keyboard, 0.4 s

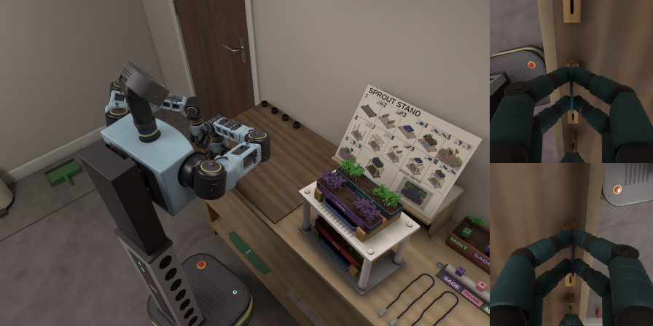R -224 1183 1232, -1 100 0, -78 0 -62, 0, tips 18 -4 131, 19 7 131, -19 7 130, -19 -5 130. L -322 1183 1358, 1 100 1, 81 -1 59, 0, tips 19 6 130, 19 -6 130, -19 -5 131, -19 7 130. Base. Camera 1254, -7 70 71, 100 10 0

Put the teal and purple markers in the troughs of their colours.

R> d1 r41 s3 L> d5 r42 s3
